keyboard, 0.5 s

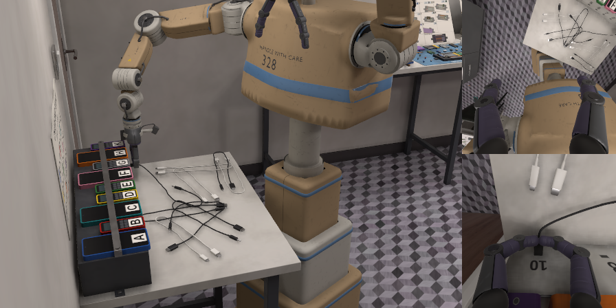R -340 837 1623, -2 100 -1, 28 0 -96, 0, tips 0 -8 130, 0 7 131. L 113 311 1252, 0 100 0, -67 0 74, 126, tips 0 75 146, 0 -74 147. Base. Camera 870, -1 44 90, 100 2 0

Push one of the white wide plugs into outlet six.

R> d27 r25 s9 q6 z15 thumb 0 -10 4 index 0 13 6 L> d1
